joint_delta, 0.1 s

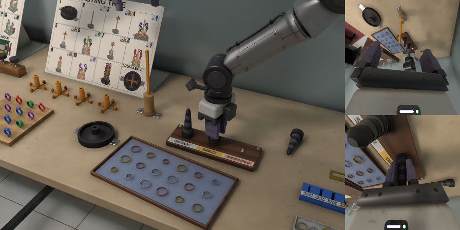R joints 19 48 -104 98 11 -49 -158, 123 -271 62, 0 -1 -100, 94 -34 1, 20. L joints 23 20 -62 118 46 -102 117, 279 13 319, -20 -18 -96, 67 -74 0, 94. Torso joints 726. Base. Camera -669 -430 670, 77 27 -57, 34 -94 0

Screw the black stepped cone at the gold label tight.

R461505556500506497618480 B500500500
